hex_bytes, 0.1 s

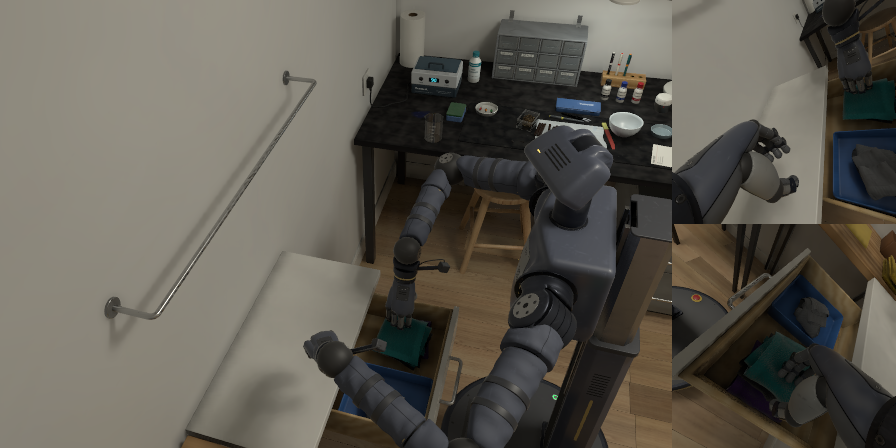R 127 1362 1085, 8 96 28, -26 29 -92, 34, tips 15 22 125, 21 72 126, 4 72 125, -13 71 121, -27 74 109. L -81 1200 824, -3 100 8, 28 8 -96, 35, tips 15 -22 125, 21 -71 126, 4 -72 125, -13 -72 122, -28 -74 110. Base. Camera 1458, -4 68 74, 100 6 0

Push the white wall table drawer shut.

8117BF77979681C862A40800800800800800800800800800800800800800800800800800800800800800A40800800800800800800800800800800800800800800800800800800
